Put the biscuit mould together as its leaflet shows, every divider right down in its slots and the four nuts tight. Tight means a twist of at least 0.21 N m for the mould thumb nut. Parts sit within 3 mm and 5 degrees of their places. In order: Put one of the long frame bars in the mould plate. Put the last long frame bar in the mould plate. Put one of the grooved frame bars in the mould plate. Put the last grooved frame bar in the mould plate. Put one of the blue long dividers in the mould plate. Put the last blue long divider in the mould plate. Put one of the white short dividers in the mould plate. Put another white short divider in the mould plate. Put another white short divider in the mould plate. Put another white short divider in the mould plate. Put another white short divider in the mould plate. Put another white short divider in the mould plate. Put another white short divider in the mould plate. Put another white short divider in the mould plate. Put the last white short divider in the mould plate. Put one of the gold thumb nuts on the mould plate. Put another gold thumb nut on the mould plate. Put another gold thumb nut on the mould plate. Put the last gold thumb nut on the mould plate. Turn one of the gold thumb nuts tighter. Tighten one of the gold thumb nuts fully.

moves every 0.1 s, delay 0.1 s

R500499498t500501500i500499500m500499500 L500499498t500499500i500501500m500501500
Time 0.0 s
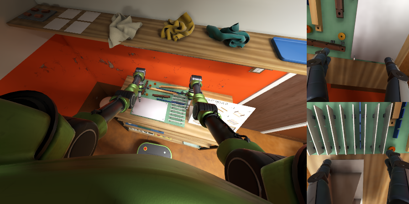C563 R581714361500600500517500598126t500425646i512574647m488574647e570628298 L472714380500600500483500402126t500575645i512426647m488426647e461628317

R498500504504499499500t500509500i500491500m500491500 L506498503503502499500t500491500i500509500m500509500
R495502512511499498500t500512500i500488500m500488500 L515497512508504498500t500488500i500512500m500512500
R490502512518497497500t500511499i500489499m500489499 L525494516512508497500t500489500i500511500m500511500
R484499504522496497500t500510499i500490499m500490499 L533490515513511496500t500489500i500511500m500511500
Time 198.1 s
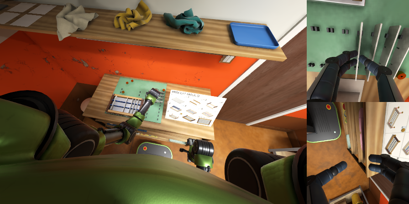C563 R563695260507593537517462591045t500468630i512531630m488530630e546630171 L506721368500600500518500598001t500510646i512492647m488493647e462651276

L500498500t500489494i500508496m500507496
L500491500t500489495i500509496
L499480500m500508497
L497465499500498500500t500490496
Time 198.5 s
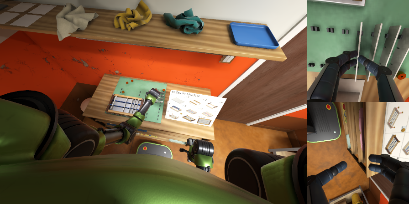C563 R563695260507593537517462591045t500468630i512531630m488530630e546630171 L506721368500600500518500598000t500508645i512493646m488493646e462651276

L491455498500494500500
L474459494499482500500
L455470490498470500500
L439483486497459500500
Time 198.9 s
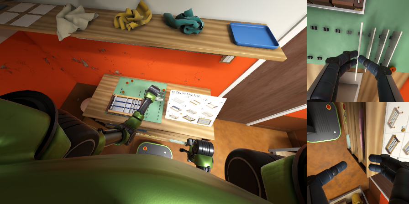C563 R563695260507593537517462591045t500468630i512531630m488530630e546630171 L504710367500600500513500599000t500508645i512493646m488493647e461652274

L430492485497452500500
L426497484497449499500
L424500484497448499500
L424500484498448499500
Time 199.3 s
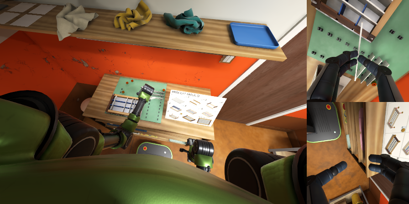C563 R563695260507593537517462591045t500468630i512531630m488530630e546630171 L488705364501600498474503597000t500508645i512493646m488493647e456653269

L424501484498448499500
L425501484498448499500
L426501484498449499500
L432505485498453499500
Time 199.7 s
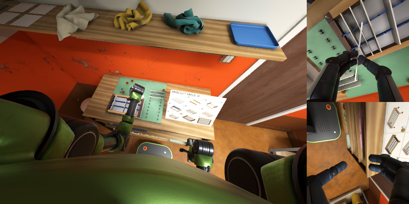C563 R564695260507593537517462591045t500468630i512531630m488530630e546630171 L462706359506600497424506564000t500508645i512493646m488492647e453654265

L440509487498459499500
L458515490499471500500
L475518494499483500500
L489515497
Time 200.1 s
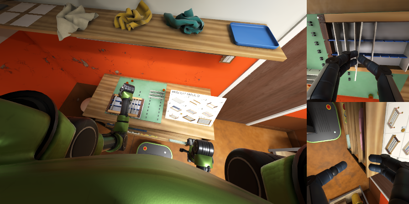C563 R564695260507593537517462591045t500468630i512531630m488530630e546630171 L443708355509600499403509524000t500508645i512493646m488493647e451654265

L496510498
L499504499
hold
Li500509497m500509496
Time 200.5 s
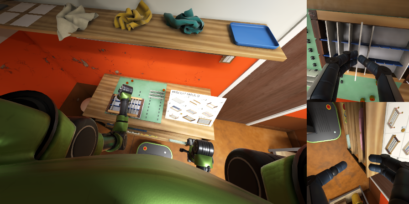C563 R564695260507593537517462591045t500468630i512531630m488530630e546630171 L441712354509600499402509517000t500508645i512493646m488492647e450654265

hold
hold
L500500500500500501500
L501501501500499502500
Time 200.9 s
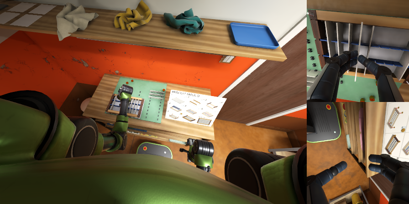C563 R564695260507593537517462591045t500468630i512531630m488530630e546630171 L441712354509600499402509518000t500508645i512493647m488493646e450654265

L501502501
L501504501
L500506500
L500507500
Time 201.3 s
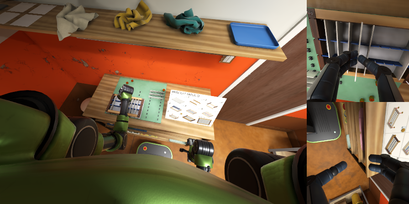C563 R564695260507593537517462591045t500468630i512531630m488530630e546630171 L441712354507600499402507517000t500508645i512493647m488493646e450654266

L500507499
L500507499
L500507499
L500508499
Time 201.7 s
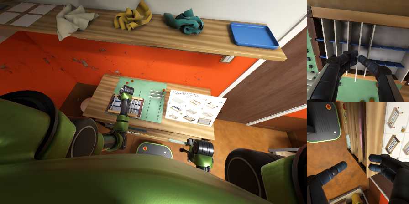C563 R564695260507593537517462591045t500468630i512531630m488530630e546630171 L441715354507600499402507517000t500508645i512493647m488493646e450654266

L500508500
L500507500
L500507500
L500507499
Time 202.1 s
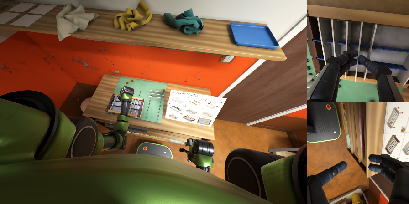C563 R564695260507593537517462591045t500468630i512531630m488530630e546630171 L441717354507600499402507517000t500508645i512493647m488493646e450654266

hold
hold
hold
Lt500493497i500506497m500507497
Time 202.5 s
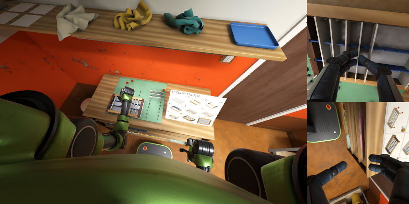C563 R564695260507593537517462591045t500468630i512531630m488530630e546630171 L441719354507600499402507517000t500508645i512493647m488493646e450654267

Lt500498499i500502499m500502499
Lt500501500i500499500m500499500
Lt500502500i500498500m500498500
Lt500503500i500497500m500497500
Lt500503500i500497500m500497500
Lt500502500i500497500
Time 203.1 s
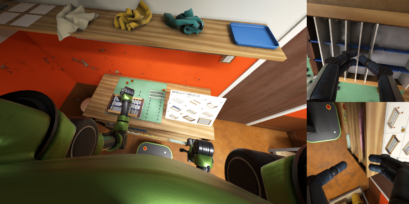C563 R564695260507593537517462591045t500468630i512531630m488530630e546630171 L441719354507600499402507517004t500511645i512490647m488490646e450654266

hold
hold
L500494500
L500488500
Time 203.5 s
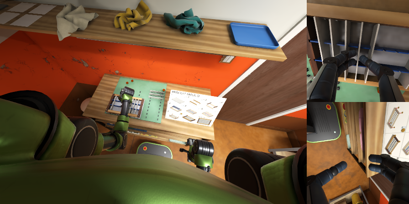C563 R564695260507593537517462591045t500468630i512531630m488530630e546630171 L441719354507600499402507517007t500512645i512488647m488488647e450654266

L500481500
L503478500500502500500
L515482504500510500500
L532488509501521501500
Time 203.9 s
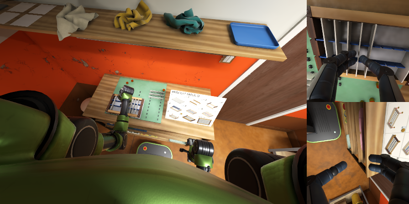C563 R564695260507593537517462591045t500468630i512531630m488530630e546630171 L441714355507600499402507518007t500513645i512488647m488488647e450654266

L551494516501534502500
L565496521501544502500
L574497524501550502500
L577497525502552501500
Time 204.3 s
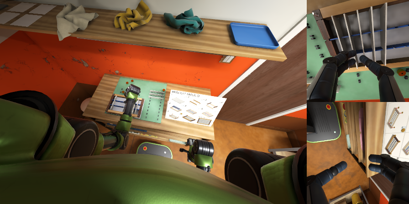C563 R564695260507593537517462591045t500468630i512531630m488530630e546630171 L456712359504600497413505550007t500513645i512488647m488488647e452654267

L579497525502553501500
L579497524502553501500
L579496525503554500500
L579497525503553500500
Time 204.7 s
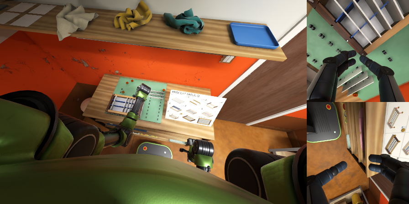C563 R564695260507593537517462591045t500468630i512531630m488530630e546630171 L479711367500600497453503588007t500513645i512488647m488488647e456653272

L576500524503551499500
L570505522503547499500
L551512516502535499500
L532517510502522499500
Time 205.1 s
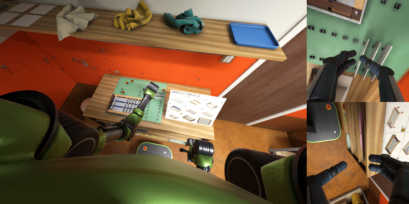C563 R563695260507593537517462591045t500468630i512531630m488530630e546630171 L502712375499600499504501600007t500513645i512488647m488488647e462650279

L515515505501511499500
hold
hold
hold
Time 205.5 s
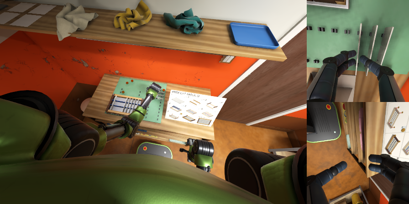C563 R563695260507593537517462591045t500468630i512531630m488530630e546630171 L508716376499600500518500598007t500513645i512488647m488488647e465648283

hold
L499505499
L499510499500499499500
L499514499
L499514499
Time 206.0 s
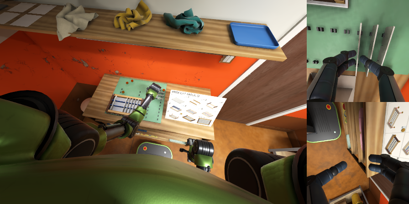C563 R563695260507593537517462591045t500468630i512531630m488530630e546630171 L508717377500600500518500598007t500513645i512488647m488488647e465648283

L499510499
hold
hold
hold
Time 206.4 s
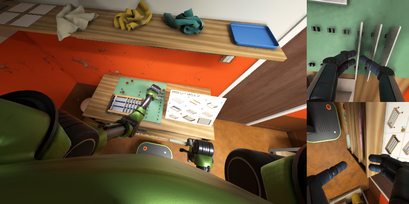C563 R563695260507593537517462591045t500468630i512531630m488530630e546630171 L508721376500600500518500598007t500513645i512488647m488488647e466648284

hold
Lt500496500i500506500m500505500
hold
Lt500495500i500506500m500505500
Lt500499500i500502499
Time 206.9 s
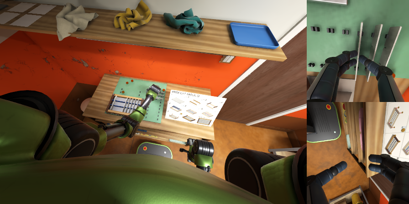C563 R563695260507593537517462591045t500468630i512531630m488530630e546630171 L508721376500600500518500598001t500510646i512492647m488492647e465648284

Lt500496498i500504498m500503498
Lt500492496i500507497m500506497
Lt500489495i500508496m500508496
Lt500490495i500508496
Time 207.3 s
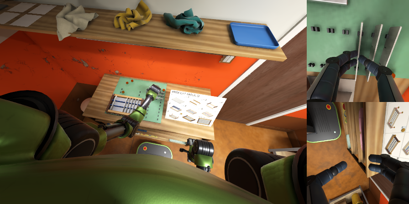C563 R563695260507593537517462591045t500468630i512531630m488530630e546630171 L508721376500600500518500598000t500509645i512493647m488493646e465648284

L500494499
L500485499i500509497
L498472499500499500500t500491496
L494458498500497500500
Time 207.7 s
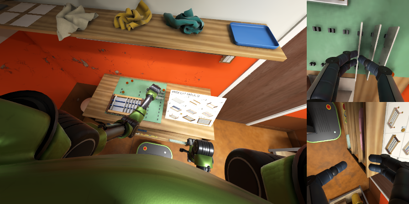C563 R563695260507593537517462591045t500468630i512531630m488530630e546630171 L508720376500600500518500598000t500508645i512493647m488493646e465648284

L481455495500490500500
L461464490499479500500
L442478485498468500500
L429489482497461500500
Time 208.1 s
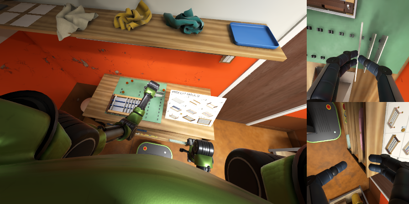C563 R563695260507593537517462591045t500468630i512531630m488530630e546630171 L501707375501600500505500600000t500508645i512493647m488493646e463650280

L424495481497458500500
L422499480497457500500
L422500480498457500500
L422500480498456500500
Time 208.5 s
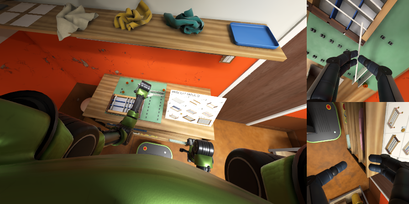C563 R564695260507593537517462591045t500468630i512531630m488530630e546630171 L479705369502600497463503593000t500508645i512493647m488493646e457652274

L422500480498456499500
L421501480498456499500
L421501480498456499500
L422501480498457499500
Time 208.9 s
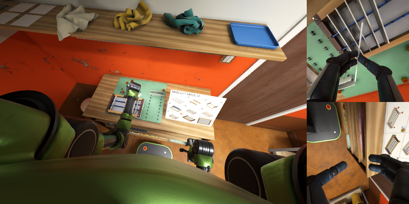C563 R564695260507593537517462591045t500468630i512531630m488530630e546630171 L455705364506600497426506567000t500508645i512493647m488493646e452653269

L426503481498459499500
L432506482499462499500
L446512486499470499500
L464517490499480500500
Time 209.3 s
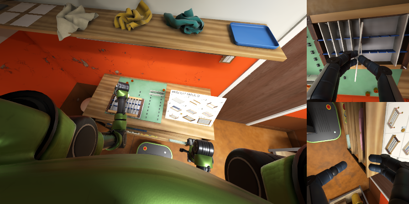C563 R564695260507593537517462591045t500468630i512531630m488530630e546630171 L433707358509600499405509530000t500508645i512493647m488493646e450654267

L481518495
hold
hold
hold
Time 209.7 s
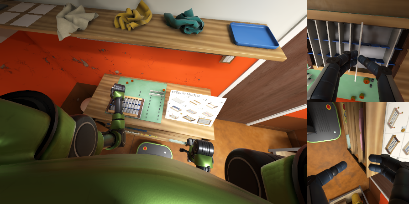C563 R564695260507593537517462591045t500468630i512531630m488530630e546630171 L427711356509600499402509518000t500508645i512493647m488493646e448653268

hold
L500500499
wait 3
L500501500500499501500i500509496
L500503501
L500504502501499501500
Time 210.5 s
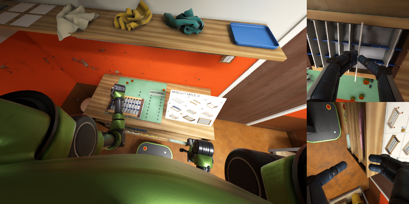C563 R564695260507593537517462591045t500468630i512531630m488530630e546630171 L426712356508600499402509517000t500508645i512493647m488493646e448654268

L500506501
L500507500
L500507499
L500507499
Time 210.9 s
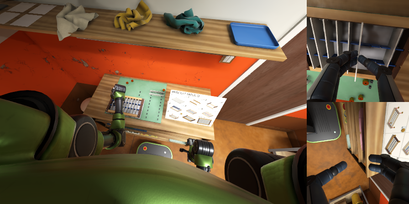C563 R564695260507593537517462591045t500468630i512531630m488530630e546630171 L426714357508600499402508516000t500508645i512493647m488493646e448653268

L500507499
L500507499
L500507500
L500507500
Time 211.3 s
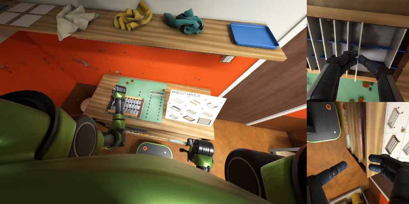C563 R564695260507593537517462591045t500468630i512531630m488530630e546630171 L426716357508600500402508516000t500508645i512493647m488493646e448653268

L500507500
L500507499
L500507499
hold
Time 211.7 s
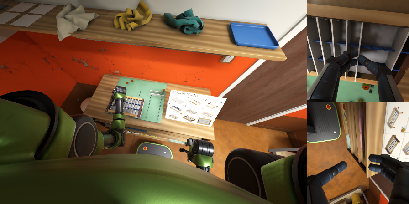C563 R564695260507593537517462591045t500468630i512531630m488530630e546630171 L426718357508600500402508516000t500508645i512493647m488493646e448653269

hold
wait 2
L500500500
hold
hold
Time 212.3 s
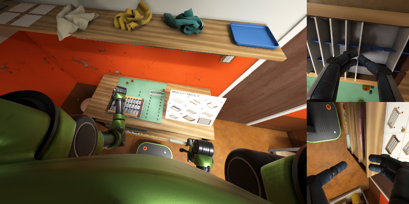C563 R564695260507593537517462591045t500468630i512531630m488530630e546630171 L426719357508600500402508516000t500508645i512493647m488493646e448653269

hold
hold
Lt500492497i500510495
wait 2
Lt500494498i500507497m500505498
Lt500498499i500502499m500502499
Lt500501500i500499500m500499500
Lt500502500i500498500m500498500
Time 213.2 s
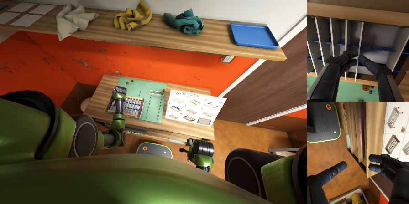C563 R564695260507593537517462591045t500468630i512531630m488530630e546630171 L426719357508600500402508516000t500509645i512493647m488493646e448653269

Lt500503500i500497500m500497500
hold
Li500498500
Li500498500m500499500
L500498499i500498500m500499500
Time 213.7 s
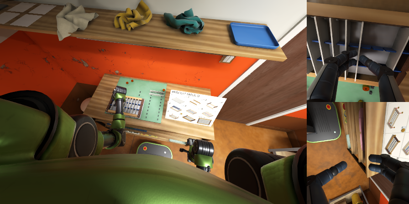C563 R564695260507593537517462591045t500468630i512531630m488530630e546630171 L426719357508600500402508516006t500512645i512490647m488489646e448653269

L500494499t500501500
L500489499m500499500
L500482499
L504478500500502500500
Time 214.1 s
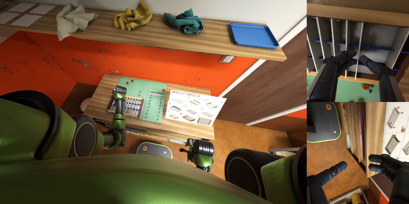C563 R564695260507593537517462591045t500468630i512531630m488530630e546630171 L426717357508600500402507517008t500513645i512488647m488488646e448653269

L518481505500510501500
L536488511500519501500
L556494518500530502500
L569497523500537502500
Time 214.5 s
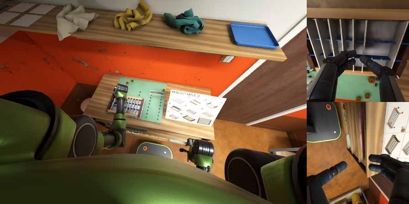C563 R564695260507593537517462591045t500468630i512531630m488530630e546630171 L432712359507600499404507527008t500513645i512488647m488488646e449653268

L578497526501542502500
L581497527501544501500
L583497527502545501500
L583497527502545501500
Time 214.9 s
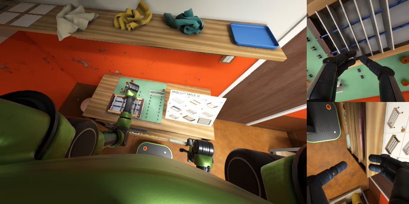C563 R564695260507593537517462591045t500468630i512531630m488530630e546630171 L455711367503600497424504565008t500513645i512488647m488488646e452653271

L583497527502545500500
L582497527502545500500
L583497527502546500500
L582498527502545500500
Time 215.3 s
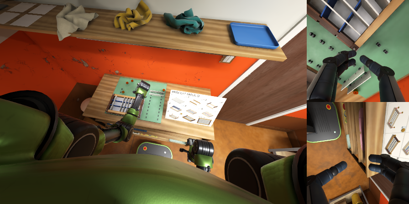C563 R564695260507593537517462591045t500468630i512531630m488530630e546630171 L480711375500600497462503593008t500513645i512488647m488488646e458651278

L579501526503544499500
L572505524503539499500
L553512517502529499500
L533517511502518499500
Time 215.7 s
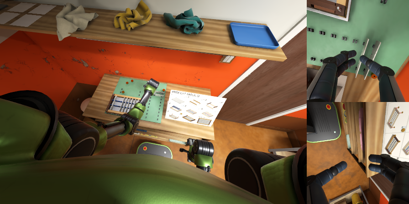C563 R563695260507593537517462591045t500468630i512531630m488530630e546630171 L503712383499600499507501600008t500513645i512488647m488488646e465647287

L515514505501509499500
L506509502
hold
L500501499
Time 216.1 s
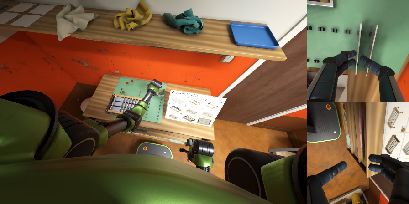C563 R563695260507593537517462591045t500468630i512531630m488530630e546629171 L509716385499600500518500598008t500513645i512488647m488488646e469644292

hold
hold
L499505499
L498510499
L498514499
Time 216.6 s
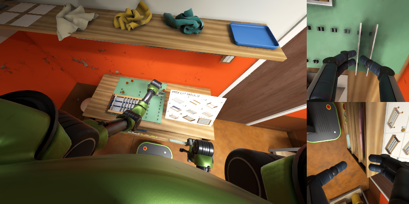C563 R563695260507593537517462591045t500468630i512531630m488530630e546630171 L509717385500600500518500598008t500513645i512488647m488488646e469644292

L499513499
L499510499
hold
hold
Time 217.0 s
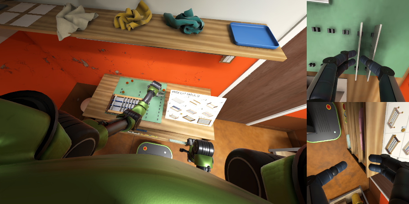C563 R563695260507593537517462591045t500468630i512531630m488530630e546630171 L509721385500600500518500598008t500513645i512488647m488488646e469644293

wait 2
L500499499t500496500i500505500m500505500
hold
Lt500496500i500505500m500505500
Lt500496501i500505500m500505500
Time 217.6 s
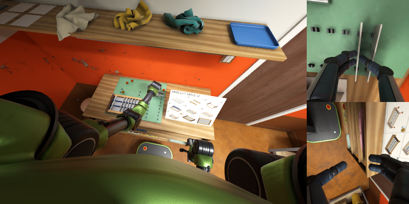C563 R563695260507593537517462591045t500468630i512531630m488530630e546630171 L509721385500600500518500598003t500511645i512491647m488491647e469644293

L500494499t500498499i500502499m500502499
L499485499t500494496i500505497m500504497
L497472499500499499500t500490495i500508496m500507496
L494458498500497499500t500491495
